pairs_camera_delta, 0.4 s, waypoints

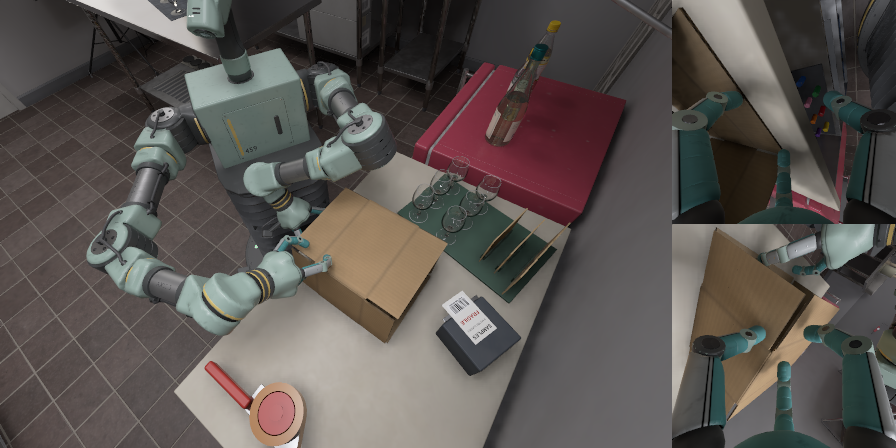R -52 75 668, 52 -20 83, 32 -85 -41, 51, tips 0 -33 147, 29 17 146, -30 17 146. L -57 40 878, 51 62 59, -73 -5 68, 100, tips 0 57 147, 51 -30 146, -50 -29 147. Base. Camera 754, -6 -55 -83

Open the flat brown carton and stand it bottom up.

R: position x=-50 y=+76 z=-9 rotation rx=-0.6 ry=-0.8 rz=+0.5 grip=+2 thumb thumb_x=+0 thumb_y=-2 thumb_z=+0 index index_x=-1 index_y=+0 index_z=+0 middle middle_x=+0 middle_y=+0 middle_z=+0 | L: position x=-3 y=+1 z=+7 rotation rx=+3.0 ry=-0.1 rz=+0.1 grip=-1 thumb thumb_x=+0 thumb_y=+0 thumb_z=+0 index index_x=+6 index_y=+18 index_z=+1 middle middle_x=+1 middle_y=+0 middle_z=+1 | base forward=+0 left=+0 turn_left=+0.0
